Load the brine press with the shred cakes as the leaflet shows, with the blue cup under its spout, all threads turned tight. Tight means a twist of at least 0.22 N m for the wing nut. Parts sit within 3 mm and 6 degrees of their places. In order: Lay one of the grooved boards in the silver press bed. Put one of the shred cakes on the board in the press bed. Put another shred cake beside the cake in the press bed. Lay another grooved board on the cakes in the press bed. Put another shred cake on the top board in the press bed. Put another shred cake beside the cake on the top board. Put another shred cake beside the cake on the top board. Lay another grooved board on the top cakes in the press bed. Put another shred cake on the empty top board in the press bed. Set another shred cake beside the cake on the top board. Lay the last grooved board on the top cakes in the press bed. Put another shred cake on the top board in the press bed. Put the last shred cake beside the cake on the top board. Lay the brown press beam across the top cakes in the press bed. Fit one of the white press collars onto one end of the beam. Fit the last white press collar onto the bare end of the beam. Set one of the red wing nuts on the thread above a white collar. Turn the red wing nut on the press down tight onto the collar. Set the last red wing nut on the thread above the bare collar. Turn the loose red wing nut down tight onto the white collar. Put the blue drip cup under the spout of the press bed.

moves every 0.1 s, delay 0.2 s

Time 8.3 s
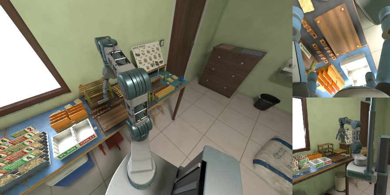C544 R448601378500600500451500413160t500407658i593500658m500593658r407500658e489553321 E440543

hold
E508500
E527501
E556501
E587502
E615503
E637504
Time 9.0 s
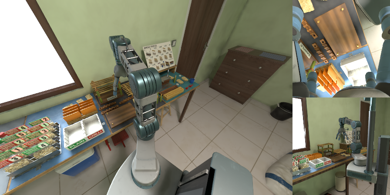C544 R489601387500600500430500429160t500407658i593500658m500593658r407500658e513552321 E455543

E651504
E656504
E652503
E639503
E618503
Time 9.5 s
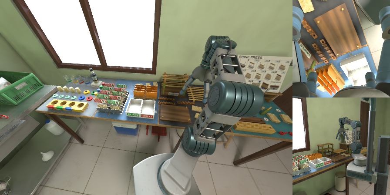C545 R599601353500600500400500495160t500407658i593500658m500593658r407500658e572552288 E497544

E590502
E557501
hold
hold
hold
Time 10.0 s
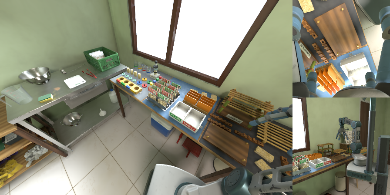C546 R645600294500600500409500541160t500407658i593500658m500593658r407500658e592552248 E525545

hold
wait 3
B497500496
B488500487
B478501474
B468501462
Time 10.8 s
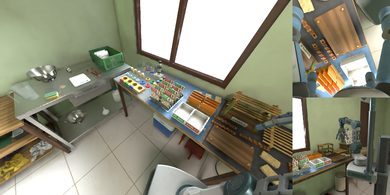C546 R646601292500600500409500542160t500407658i593500658m500593658r407500658e591552247 E525545

R500499498 B459502454
R500500499 B450502446
B444503438
R500499498 B439504432
B436504428
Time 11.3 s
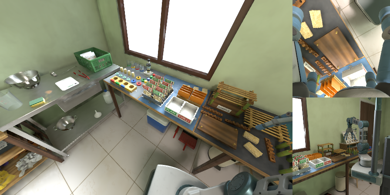C546 R646601292500600500409500542160t500407658i593500658m500593658r407500658e591552243 E525545

B435504428
B435505428
R499500500 B436504430
B440504436
B446503441
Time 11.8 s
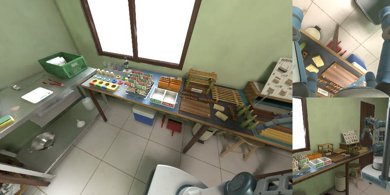C546 R646601292500600500409500542160t500407658i593500658m500593658r407500658e591552243 E525545

B452503447
R500501502 B460502456
B469502466
B479501478
R500500503 B490501491
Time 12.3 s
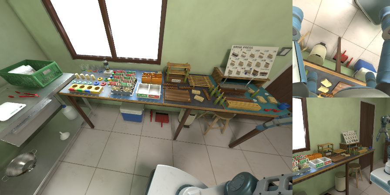C546 R646600292500600500409500542160t500407658i593500658m500593658r407500658e591552246 E525545

B500501495
B508501488
B516500474
B524500460
R501501500 B530499450
